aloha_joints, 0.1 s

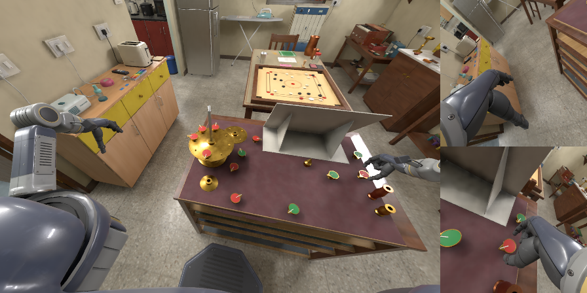R joints 67 68 -68 46 83 -58 -24, 568 -544 884, 1 18 -98, 100 -9 0, 34, tips 15 13 124, 15 80 126, 6 44 74, -10 41 66, -21 39 60. L joints 88 60 -52 83 63 -83 -18, 430 555 984, 0 0 -100, -100 -9 0, 96, tips 15 12 123, 21 -106 124, 4 -106 125, -13 -107 122, -28 -104 102. Torso joints 582. Base. Head 12 49. Camera 109 16 1439, 64 14 -76, 21 -98 0
[1.540, 1.041, -0.911, 1.457, 1.099, -1.443, -0.318, 1.00, 0.015, 0.012, 0.123, 0.021, -0.106, 0.124, 0.004, -0.106, 0.125, -0.013, -0.107, 0.122, -0.028, -0.104, 0.102, 1.170, 1.184, -1.188, 0.794, 1.448, -1.014, -0.419, 0.35, 0.015, 0.013, 0.124, 0.015, 0.080, 0.126, 0.006, 0.044, 0.074, -0.010, 0.041, 0.066, -0.021, 0.039, 0.060, 0.582, 0.000, 0.000, 0.000, 0.211, 0.861]

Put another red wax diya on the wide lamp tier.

[1.540, 1.041, -0.911, 1.457, 1.099, -1.443, -0.318, 1.00, 0.015, 0.012, 0.123, 0.021, -0.106, 0.124, 0.004, -0.106, 0.125, -0.013, -0.107, 0.122, -0.028, -0.104, 0.102, 1.169, 1.182, -1.188, 0.792, 1.445, -1.008, -0.422, 0.35, 0.015, 0.013, 0.124, 0.015, 0.081, 0.126, 0.006, 0.044, 0.074, -0.010, 0.041, 0.066, -0.021, 0.039, 0.060, 0.582, 0.000, 0.000, 0.000, 0.211, 0.861]
